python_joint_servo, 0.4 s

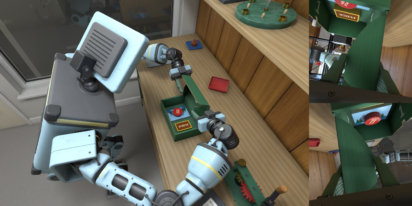R joints 116 47 -71 83 -42 67 -65, 590 -143 160, -2 91 -42, -100 -3 -2, 53. L joints 111 33 -65 88 -61 55 -45, 587 11 159, 4 -91 -42, 100 4 2, 53. Torso joints 298. Base. Camera 286 -560 816, 14 62 -77, 97 -26 -4
right.servo_j([2.020, 0.820, -1.237, 1.447, -0.727, 1.167, -1.126])
right.gripper.move(0.053)
left.servo_j([1.941, 0.578, -1.133, 1.544, -1.060, 0.958, -0.782])
left.gripper.move(0.053)
torso.move(0.298)
base.move(0.000, 0.000, 0.000)

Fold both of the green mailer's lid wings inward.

right.servo_j([2.023, 0.802, -1.236, 1.414, -0.732, 1.175, -1.136])
right.gripper.move(0.033)
left.servo_j([1.944, 0.565, -1.130, 1.510, -1.058, 0.968, -0.796])
left.gripper.move(0.033)
